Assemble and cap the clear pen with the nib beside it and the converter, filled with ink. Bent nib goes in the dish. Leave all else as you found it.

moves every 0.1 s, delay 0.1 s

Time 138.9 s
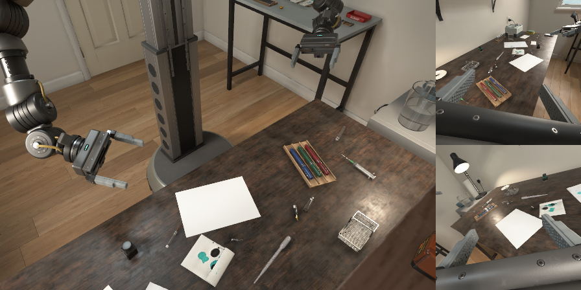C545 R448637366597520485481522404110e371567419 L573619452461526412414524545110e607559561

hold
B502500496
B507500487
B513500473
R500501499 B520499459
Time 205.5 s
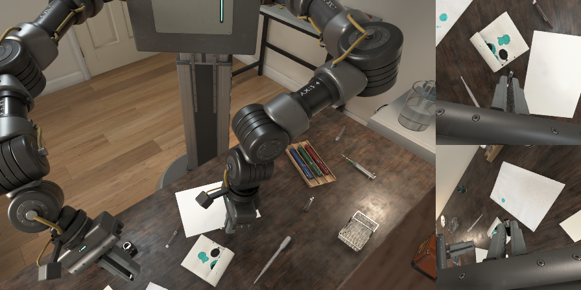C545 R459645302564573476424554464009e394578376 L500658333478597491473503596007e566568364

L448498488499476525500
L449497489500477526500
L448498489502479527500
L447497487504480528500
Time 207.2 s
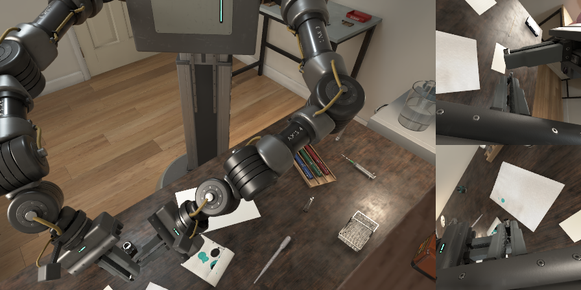C545 R459645302564573476424554464009e394578376 L458649310425558468437451560007e559594369

L498500495
L500500496
hold
L502500498
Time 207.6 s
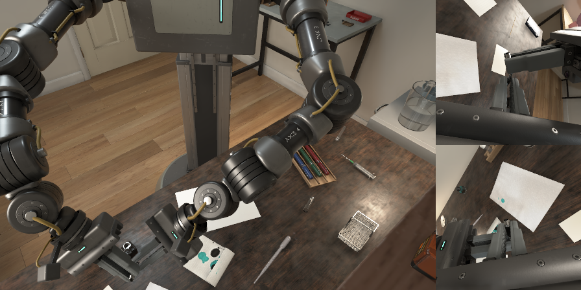C545 R459645302564573476424554464009e394578376 L458649308425558469437451560007e557593369

L502501498
L502501499502499501500
L500500500507495504500
L499498500512491506500
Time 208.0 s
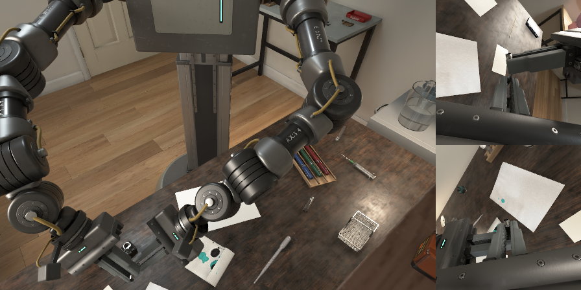C545 R459645302564573476424554464009e394579376 L458649308424558469437447557007e558594369

L499498500515489507500
L499497500515489507500
L498497500513490506500
L499497499510492505500
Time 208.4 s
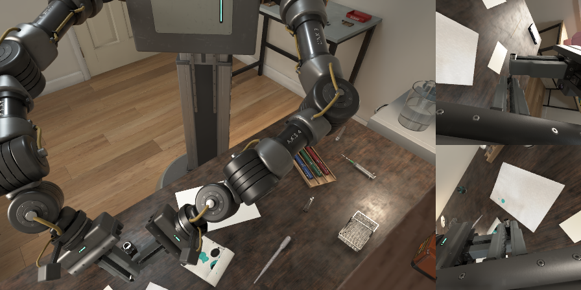C545 R459645302564573476424554464009e394579376 L457648309424557470435432536007e557596370

L499497499507494504500
L500498499505496502500
L500499500503498501500
L500499500
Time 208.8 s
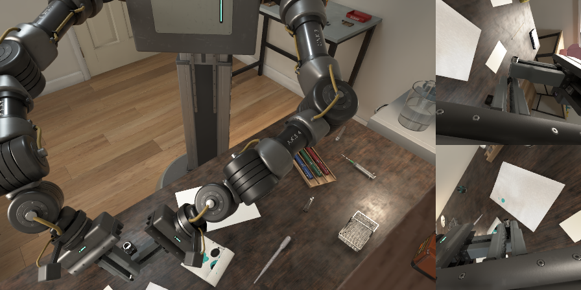C545 R459645302564573476424554464009e394578376 L457648308423557470436428526007e557597370

hold
hold
L500499499
L500498497
L500498496
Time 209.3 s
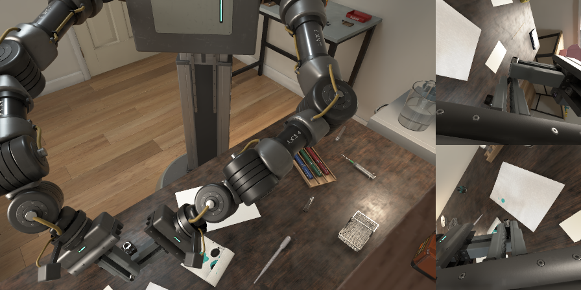C545 R459645302564573476424554464009e394578376 L457647308423557470436427526007e556596370

L501498496
L501498496
L501497496
L501497495
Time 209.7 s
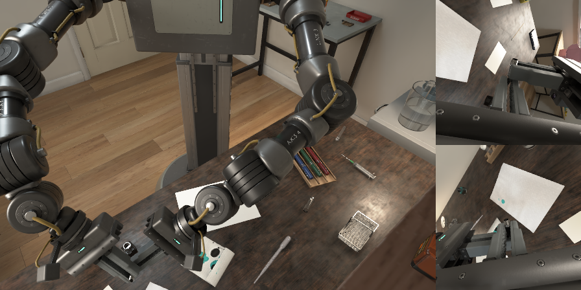C545 R459645301564573475424554464009e394578376 L457647307423557471436427526007e555596369

L501497494
L502497493
L502496493
hold
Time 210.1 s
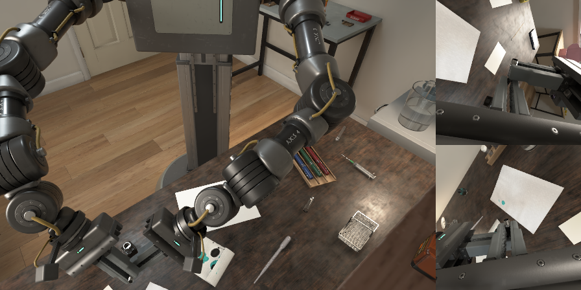C545 R459644300564573475424554464009e394578376 L457647306423557472436427526007e555595369

L502497494
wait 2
L502497493
L502496492
L503495491
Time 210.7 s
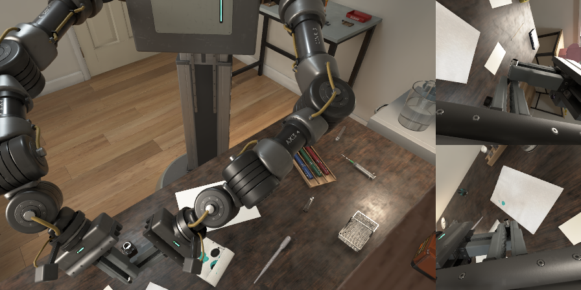C545 R459644300564573474424554464009e394578376 L457646306423557472436427526007e554594369

L503495490
L503495489
L503495489
hold
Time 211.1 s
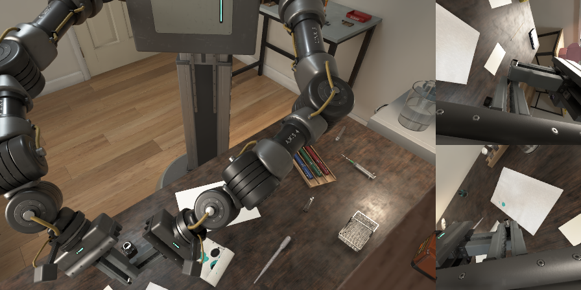C545 R458644300564572473424554464009e394578376 L457646305423558473437427526007e553594368

hold
hold
L503497494
L502499497
L502500500
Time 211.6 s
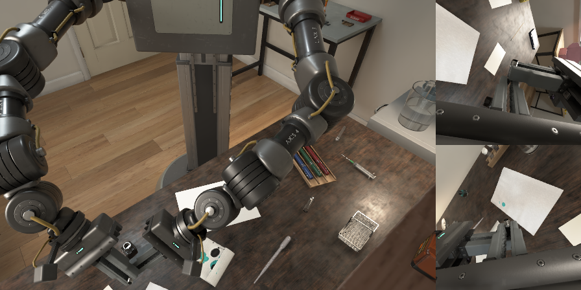C545 R459644300564573474424554464009e394578376 L457646306423557472436427526007e554594369

L501501503
L500502505
L500503506
L500502505
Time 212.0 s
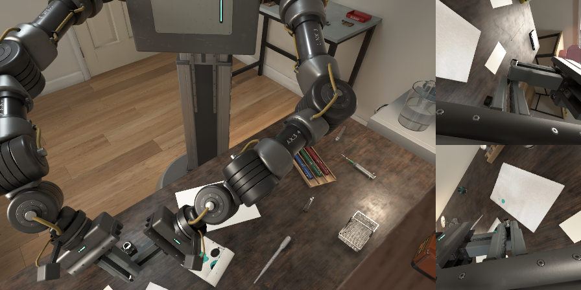C545 R459645302564573476424554464009e394579376 L457647307423557470436427526007e556596370

hold
hold
L500500500
L500499499500501500515
hold
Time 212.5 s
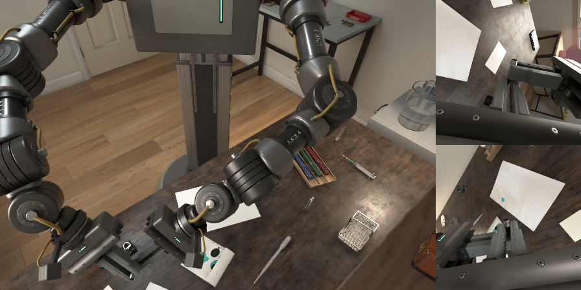C545 R459645302564573476424554464009e394579376 L457647307423556470436427526007e556597370

hold
hold
hold
L500500500
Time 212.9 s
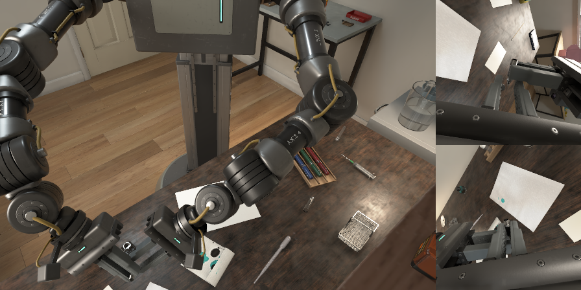C545 R459645302564573476424554464009e394578376 L457647307423556470436427526022e556596370

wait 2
L509493504
L518486508502498500500
L523483508512492500500e524488499
L521485509522485500508
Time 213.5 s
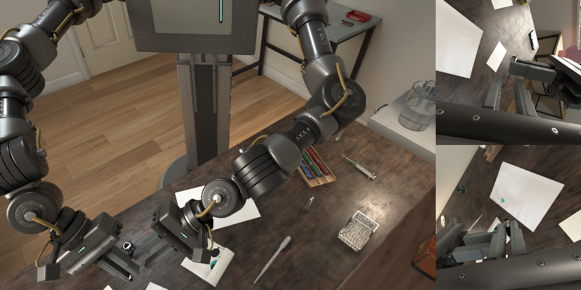C545 R459645302564573476424554464009e394578376 L463643309424558470435426519022e563594370

L517488510528480499500
L513493513529478498500
L510497515528477498500
L507502517527476498500
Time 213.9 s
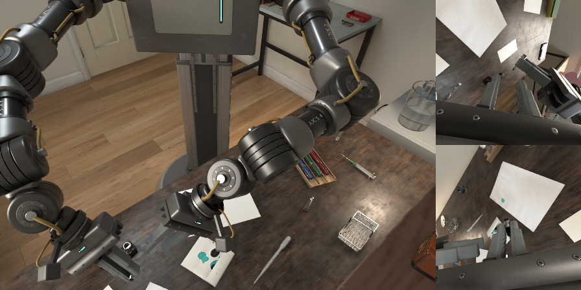C545 R459645302564573476424554464009e394578376 L469640314434571474436429470030e565591369

L504505516526475498500
L501506516525474498500
L500507515523473497500
L499507515523472496500
